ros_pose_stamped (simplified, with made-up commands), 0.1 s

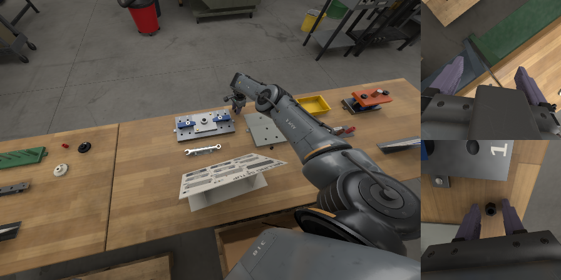R 555 -582 15, 0 0 -100, 97 -25 0, 39. L 314 474 120, 27 22 -94, 91 28 32, 94. Base. Head -41 63. Camera 207 -42 778, 34 -30 -89, -66 -75 0
right_pose: {position: {x: 0.5553, y: -0.5820, z: 0.0148}, orientation: {x: -0.789, y: -0.614, z: 0.000, w: 0.001}}
right_gripper: {position: 0.0387}
left_pose: {position: {x: 0.3141, y: 0.4741, z: 0.1201}, orientation: {x: 0.577, y: 0.798, z: 0.169, w: 0.045}}
left_gripper: {position: 0.0940}
base: {forward: 0.0000, left: 0.0000, turn_left: 0.000}
head: {pan: -0.722, tilt: 1.099}

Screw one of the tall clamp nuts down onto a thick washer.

right_pose: {position: {x: 0.5550, y: -0.5816, z: 0.0154}, orientation: {x: -0.790, y: -0.614, z: -0.001, w: -0.002}}
right_gripper: {position: 0.0097}
left_pose: {position: {x: 0.3141, y: 0.4741, z: 0.1202}, orientation: {x: 0.577, y: 0.798, z: 0.169, w: 0.045}}
base: {forward: 0.0001, left: 0.0002, turn_left: 0.000}
head: {pan: -0.720, tilt: 1.100}
